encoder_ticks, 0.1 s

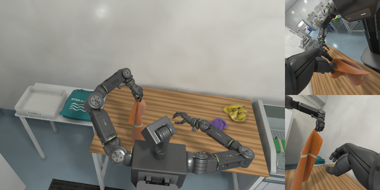R joints 52 71 -65 121 -40 15 141, 462 -130 381, 7 76 -65, 67 44 59, 22, tips 13 22 104, 18 57 105, 3 57 105, -10 57 102, -24 59 92. L joints 127 38 -124 78 157 -82 -83, 504 141 508, 0 0 -100, 35 94 0, 0, tips 20 -50 100, 16 -61 105, 4 -33 102, -11 -45 102, -24 -47 92. Torso joints 870. Base. Camera -552 45 1651, 69 4 -72, 9 -100 3
2639,2854,1305,3425,1597,2222,3647,22,13,22,104,18,57,105,3,57,105,-10,57,102,-24,59,92,3498,2478,640,2938,3839,1118,1106,0,20,-50,100,16,-61,105,4,-33,102,-11,-45,102,-24,-47,92,870,0,0,2048

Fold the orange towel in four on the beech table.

2599,2801,1259,3407,1867,2041,3477,23,13,22,104,18,57,105,3,58,105,-10,57,102,-24,60,92,3498,2479,640,2938,3839,1118,1106,0,17,-67,88,17,-45,101,4,-32,101,-10,-46,102,-24,-47,92,871,0,0,2048
